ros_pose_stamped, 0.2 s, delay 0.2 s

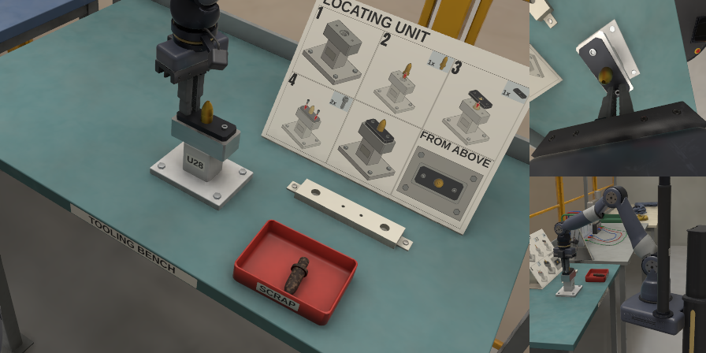R 541 104 140, 0 0 -100, -98 -20 0, 8. Base. Camera 127 -593 723, 49 56 -67, 82 -56 13
pose: {position: {x: 0.5413, y: 0.1043, z: 0.1395}, orientation: {x: 0.776, y: -0.631, z: -0.001, w: 0.000}}
gripper: {position: 0.0084}
base: {forward: 0.0000, left: 0.0000, turn_left: 0.000}

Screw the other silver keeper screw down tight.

pose: {position: {x: 0.5418, y: 0.1057, z: 0.1390}, orientation: {x: 0.388, y: -0.922, z: -0.003, w: 0.000}}
gripper: {position: 0.0000}
